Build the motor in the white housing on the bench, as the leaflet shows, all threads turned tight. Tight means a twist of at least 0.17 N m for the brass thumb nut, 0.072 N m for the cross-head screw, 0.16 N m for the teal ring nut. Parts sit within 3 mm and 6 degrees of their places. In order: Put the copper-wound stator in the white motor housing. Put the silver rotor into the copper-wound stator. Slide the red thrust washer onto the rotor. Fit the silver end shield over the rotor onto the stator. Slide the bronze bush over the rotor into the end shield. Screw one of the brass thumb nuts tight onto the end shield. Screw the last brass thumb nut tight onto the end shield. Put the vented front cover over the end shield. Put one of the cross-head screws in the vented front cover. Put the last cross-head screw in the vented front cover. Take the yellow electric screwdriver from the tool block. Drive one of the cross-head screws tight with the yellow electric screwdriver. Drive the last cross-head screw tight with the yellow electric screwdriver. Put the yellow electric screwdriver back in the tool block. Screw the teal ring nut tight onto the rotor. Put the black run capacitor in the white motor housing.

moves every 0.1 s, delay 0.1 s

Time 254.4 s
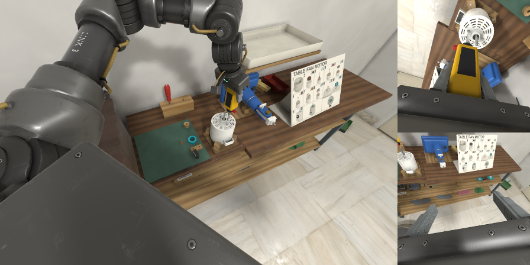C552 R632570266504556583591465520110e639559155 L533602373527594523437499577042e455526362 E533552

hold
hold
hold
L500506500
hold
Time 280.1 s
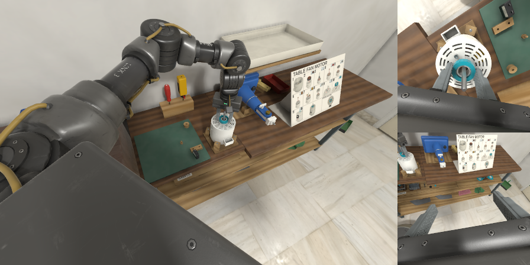C552 R632570266504556583591465520110e639559155 L527639378500600500405500531042e473550362 E533552

L501500500500504500490
L501500500500524500490
L501500500500545500490
L501500500500559499500e501488499
L501500500499562500500
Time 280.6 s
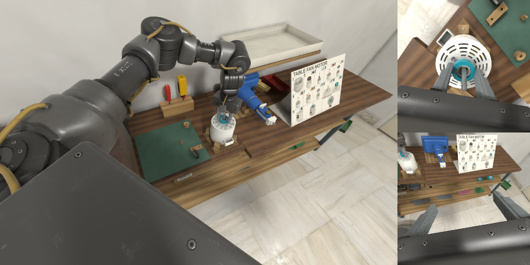C552 R632570266504556583591465520110e639559155 L527639378500600500423499564042e474549362 E533552

L501500499499563500500e504485498
L501500499500562500500
L501500499500562500500
L501500499499563500500e507485496
L501500499499562500500e503491498
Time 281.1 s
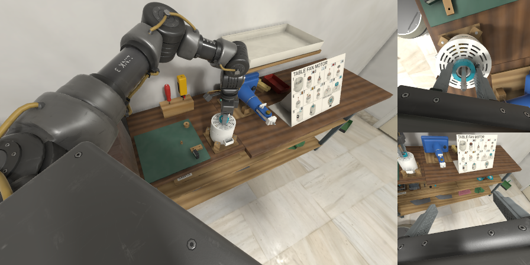C552 R632570266504556583591465520110e639559155 L527639378500600500517500599042e475542360 E533552

L501500499500563500500
L501500499499563500500e500499500
L501500498499563500500e501502500
L501500498499562500500
L501500498499562500500e500501500
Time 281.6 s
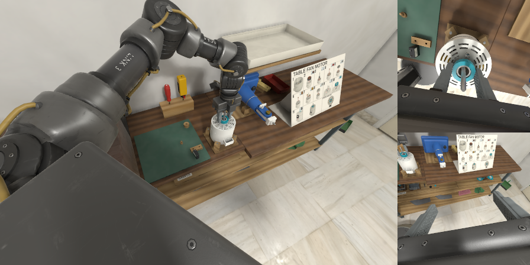C552 R632570266504556583591465520110e639559155 L527639378500600500594500535042e476540360 E533552

L501500498500563500500e500500500
L501500498500563500500e501502500
L501500498500562500500e503499499
L500500498500562501500e501502500
L500500498500562501500
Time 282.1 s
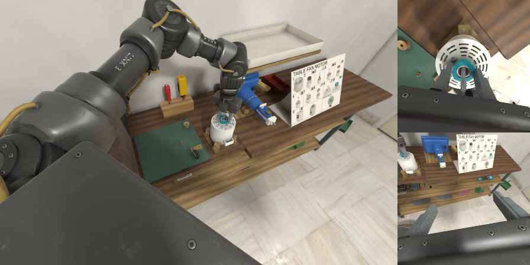C552 R632570266504556583591465520110e639559155 L528639378500600500578500437042e476540360 E533552

L500500498500563501500e501503500
L500500499500562500500
L500500499500563500500e500501500
L500500499500562500500e500500500
L500500499500563500500e501502500
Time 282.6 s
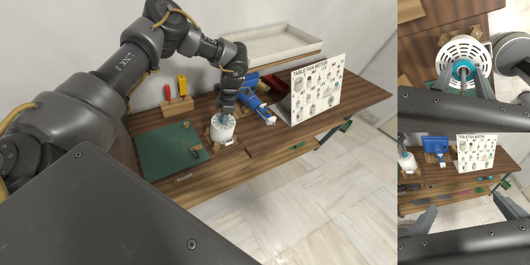C552 R632570266504556583591465520110e639559155 L527639378500600500484500401042e476539360 E533552

L500500499500562500500e500500500
L500500499500562500500
L500500499500562500500
L500500500500559500500
L500500500500539500500
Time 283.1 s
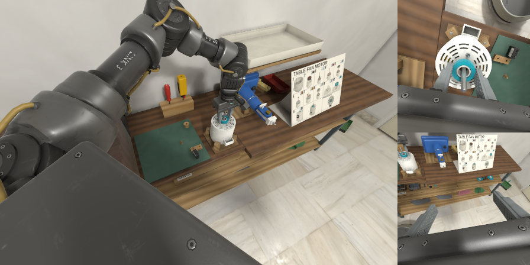C552 R632570266504556583591465520110e639559155 L528639378500600500407500464042e478538359 E533552

hold
hold
L500500500500500500500
hold
L500500500500500500510
hold
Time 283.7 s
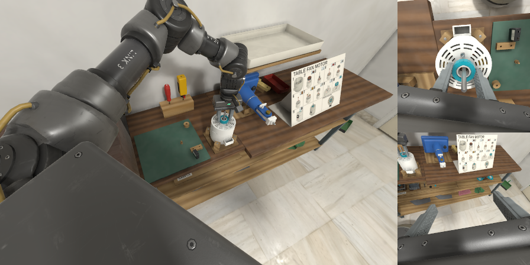C552 R632570266504556583591465520110e639559155 L527639378500600500401500488042e479536358 E533552

hold
L500500500
L500500500500488500500
L500500500500466500500
L500500500500447500500
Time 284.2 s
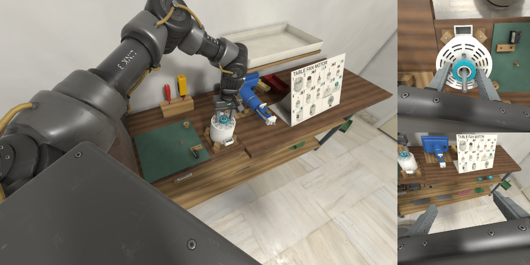C552 R632570266504556583591465520110e639559155 L527639378500600500402500478052e479536359 E533552

L500500500500439500500
L499500500500438500500
L499500500501438500500
L500500500500438500500
L500500500500438500500
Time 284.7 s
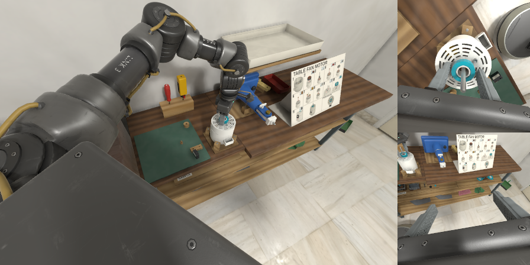C552 R632570266504556583591465520110e639559155 L527639378500600500467500406052e475542360 E533552

L500500500500438500500
L500500500500438500500e497508502
L500500500500438500500e500503499
L500500500500438500500e500499500
L500500499500438500500
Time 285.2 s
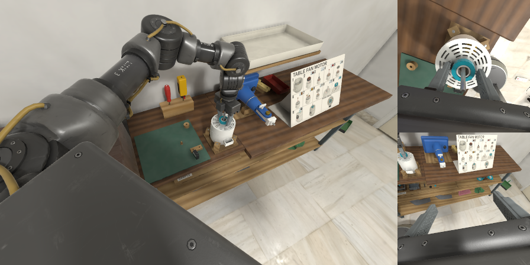C552 R632571266504556583591465520110e639559155 L528640378500600500565500424052e474548361 E533552

L500499500500439500500e499500501
L500500500500439500500e500501500
L500500500500439500500e502496499
L500500499500438500500e500500500
L500498500500437500500e500498500
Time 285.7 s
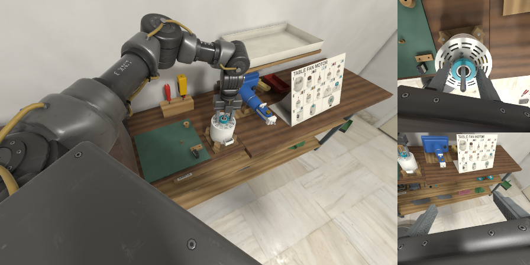C552 R632570266504556583591465520110e639559155 L528640378500600500599500516052e473548361 E533552

L499501499500438500500e499502501
L499500500500439500500e500499500
L500500500500438500500e501498500
L500501500499438500500e500501501
L501499500499438500500e501499500
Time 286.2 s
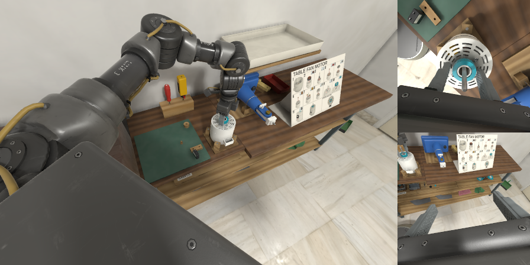C552 R632570266504556583591465520110e639559155 L528640378500600501536500593052e474548361 E533552

L500500500500439500500e500500500
L500500500500438500500e500499500
L499500500500438500500e499502500
L499499501500438500500e500499500
L499501500500438500500
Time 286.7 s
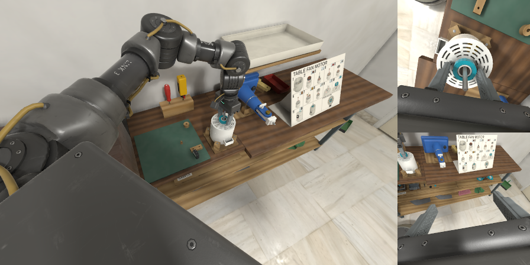C552 R632570266504556583591465520110e639559155 L528640378500600500438500579052e473547361 E533552

L500500500500450500500
L500501499500473500500
hold
L500499500500499500500
L500499500500500500460
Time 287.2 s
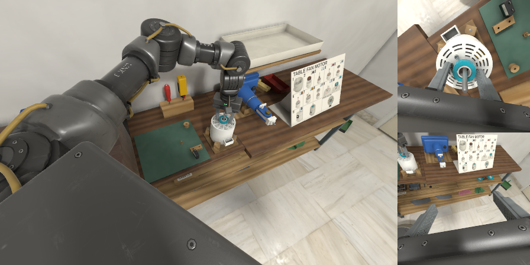C552 R632570266504556583591465520110e639559155 L528640378500600500406500534052e473550362 E533552

L500500500500500500460
L500500500500500500460
L500500500500500500460
L501500500500500500490
L501500500500500500490
L501500500500513499490
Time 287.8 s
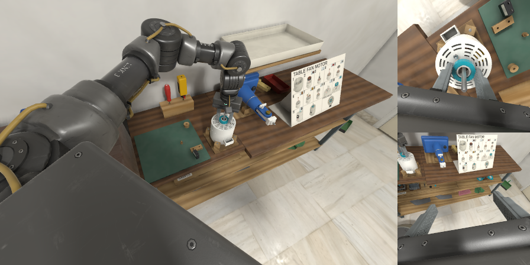C552 R632570266504556583591465520110e639559155 L527640378499600500406499534042e474550361 E533552

L501500500499535499500
L501500500500554500500e503486499
L501500499500561500500
L501500499500562500500
L501500499500562500500
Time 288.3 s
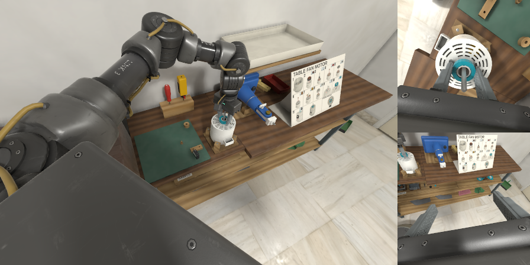C552 R632570266504556583591465520110e639559155 L527640378500600500441500580042e474546361 E533552

L501500499500563500500e505486497
L501500499500563500500
L501500499500563500500e503492498
L501500499500562500500
L501500499500563500500e502498499
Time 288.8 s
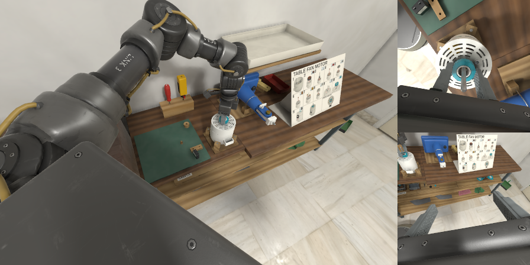C552 R632570266504556583591465520110e639559155 L527640378500600500539500592042e476540360 E533552

L501500499500563500500e500500500
L501500499500563500500e498502501
L501500499500562500500e501502500
L501500499500562500500e500500500
L501500499500562500500
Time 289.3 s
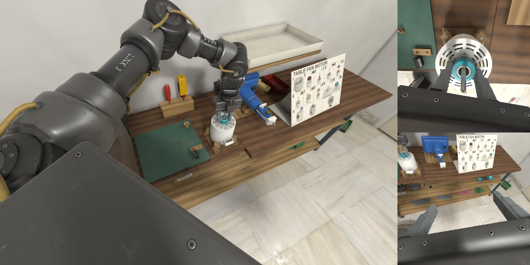C552 R632570266504556583591465520110e639559155 L527640378500600500599500512042e476540360 E533552

L501500499500562500500e500500500
L501500499500563500500e498503501
L501500499500563500500
L500500499500563500500e500499500
L500500499500563500500e501502500
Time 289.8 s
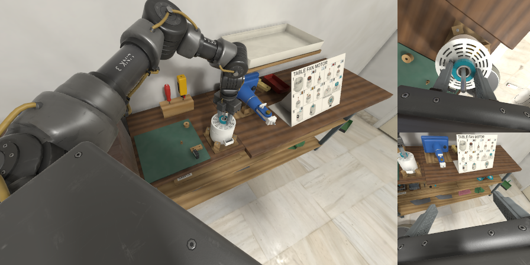C552 R632570266504556583591465520110e639559155 L528640378500600500561500421042e476540360 E533552

L500500499500563500500e501502500
L500500499500562500500e501502500
L500500499500562500500e500500500
L500500499500562500500e500500500
L500500499500562500500
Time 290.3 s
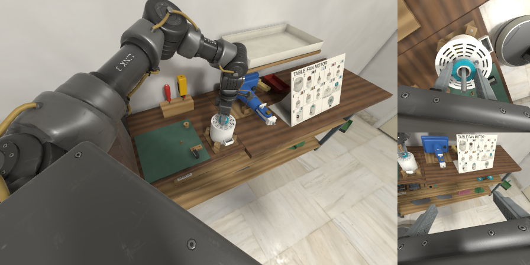C552 R632570266504556583591465520110e639559155 L527640378500600500462500408042e476540360 E533552

L501500499500563500500
L501500499500562500500
L500500499500550500500
L500500499500528500500
hold
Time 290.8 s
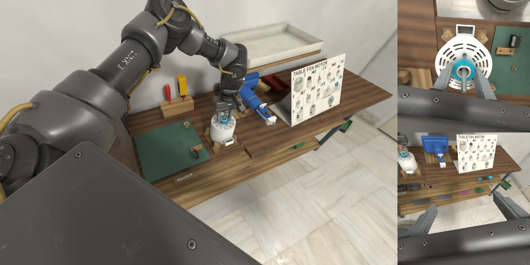C552 R632570266504556583591465520110e639559155 L528640378500600500402500482042e479536358 E533552

hold
hold
L500500499500500500510
L501500499500500500509
hold
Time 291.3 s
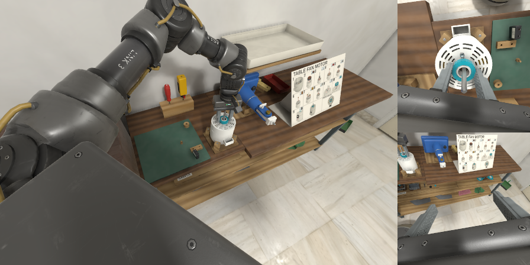C552 R632570266504556583591465520110e639559155 L527640378500600500400500491042e479535358 E533552

hold
L499500501500487500500
L499500501500466500500
L499500500500449500500
L499500500500442500500
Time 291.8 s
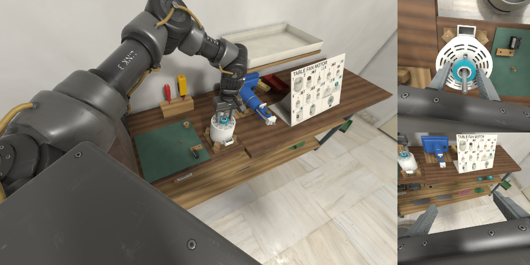C552 R632570266504556583591465520110e639559155 L528640378500600500407500464051e479537359 E533552

L500500500500441500500
L500500500500441500500
L500500500500441500500
L500500500500441500500
L500500500500441500500
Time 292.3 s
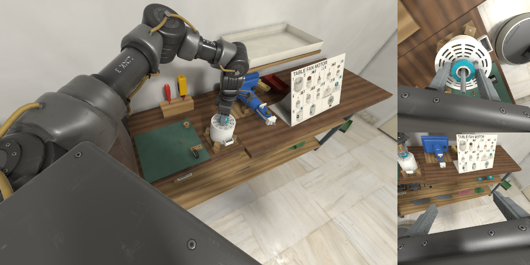C552 R632570266504556583591465520110e639559155 L528640378500600500468500405051e475543361 E533552

L500500500500442500500
L500500500500442500500e497507502
L500500500500441500500e500502499
L500500500500441500500e500499500
L500501499500441500500e500500500
